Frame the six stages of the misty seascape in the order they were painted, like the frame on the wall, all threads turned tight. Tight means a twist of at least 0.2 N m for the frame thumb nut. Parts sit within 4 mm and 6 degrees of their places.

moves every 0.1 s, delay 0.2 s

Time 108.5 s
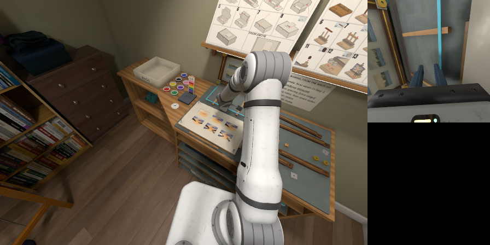C551 R579661420542570558460572443024e551547328

R500513500500500500500
R500511500
R501512500
R501512500
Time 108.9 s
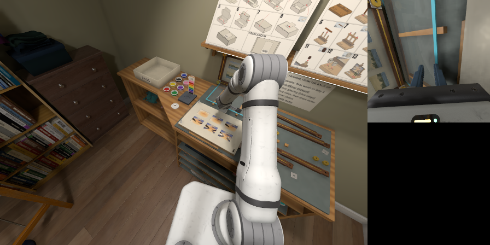C551 R579665421542569559460572444022e551550331

R501511501499500500500
R502506501503500498500
R502501501507500495500
R503497501511500492500
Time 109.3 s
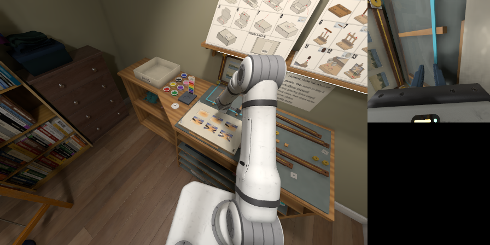C551 R580665421542568560460573444021e551550332

R503493502514500490500
R502487503515500490500
R501482503514500490500
R502484504512500491500
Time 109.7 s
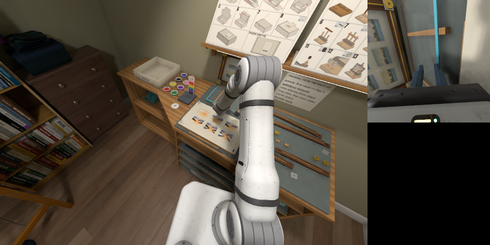C551 R580663421549553569469585457024e549552333

R504489506509500494500
R506495507505500497500
R506498507502500499476
R503499505500500499500
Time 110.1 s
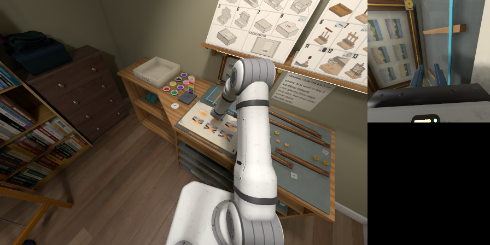C551 R581656423554534577480594473024e548554334

R501498502
hold
hold
hold
